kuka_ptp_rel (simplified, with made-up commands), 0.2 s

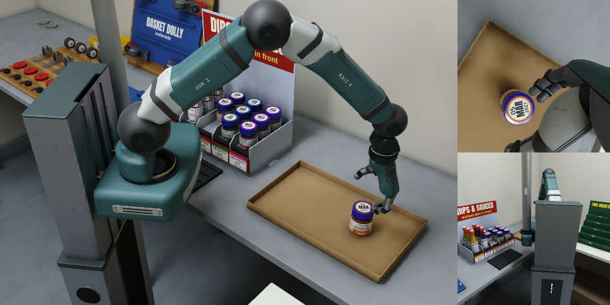R joints -11 44 92 44 58, 574 134 143, -41 44 -80, 54 -59 -60, 72, tips 15 3 124, 24 90 125, 6 90 125. Torso joints 742. Base. Camera 390 -868 963, -14 80 -58, 99 15 -3

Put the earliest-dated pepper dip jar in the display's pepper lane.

PTP_REL {A1 0.02, A2 3.60, A3 -0.36, A4 -3.23, A5 -0.02}
GRIP(77.9)
SET_thumb({thumb_x -0.3, thumb_y -2.6, thumb_z 0.0})
SET_index({index_x 0.0, index_y 2.0, index_z 0.0})
SET_middle({middle_x 0.1, middle_y 2.0, middle_z 0.0})
